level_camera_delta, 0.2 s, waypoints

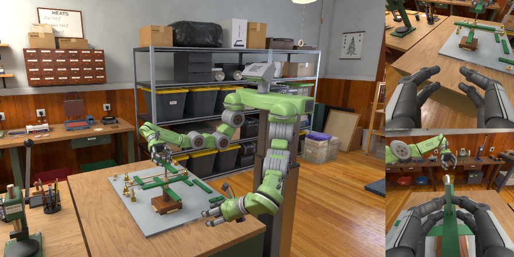R -133 481 1212, 47 40 -79, -86 1 -51, 0, tips 19 -7 143, 18 5 142, -18 18 147, -18 -18 147. L 67 552 860, -64 55 54, 64 -1 77, 36, tips 18 26 146, 18 -27 147, -18 -27 147, -18 26 147. Base. Camera 749, 0 25 97, 100 0 0

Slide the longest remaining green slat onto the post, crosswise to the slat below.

R500534500500500500501t500505498i500492496m500478491r500522491 L500500500500500500501t500500500i500500500m500500500r500500500 B500500500
